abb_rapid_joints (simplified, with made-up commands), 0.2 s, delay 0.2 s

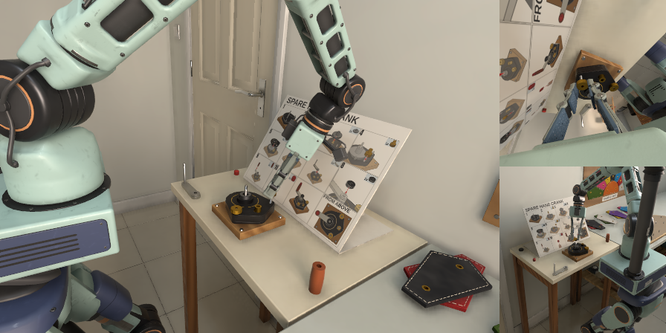R joints 37 47 40 98 -12 62 -128, 460 16 90, -29 32 -90, -73 -68 -1, 24. Torso joints 351. Base. Camera 88 -520 416, 45 80 -39, 88 -47 5
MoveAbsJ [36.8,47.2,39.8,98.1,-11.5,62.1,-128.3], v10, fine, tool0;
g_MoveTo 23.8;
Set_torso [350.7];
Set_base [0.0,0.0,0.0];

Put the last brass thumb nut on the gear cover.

MoveAbsJ [36.5,48.0,39.5,98.2,-11.8,61.3,-128.1], v40, fine, tool0;
g_MoveTo 0.7;
Set_base [-0.2,0.0,0.0];
